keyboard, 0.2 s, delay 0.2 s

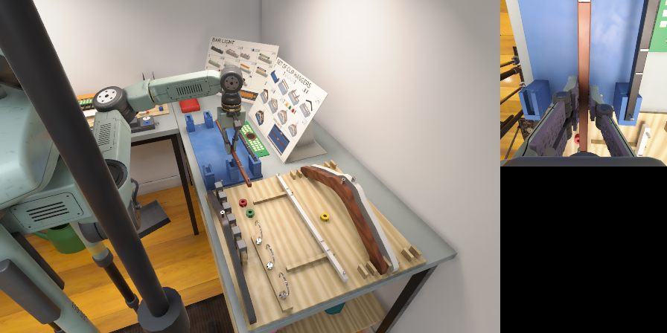R -83 572 812, -8 100 -3, 94 8 33, 10. Base. Camera 681, -2 63 77, 100 3 0

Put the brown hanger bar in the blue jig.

> a19 f1 w41 j1 x10
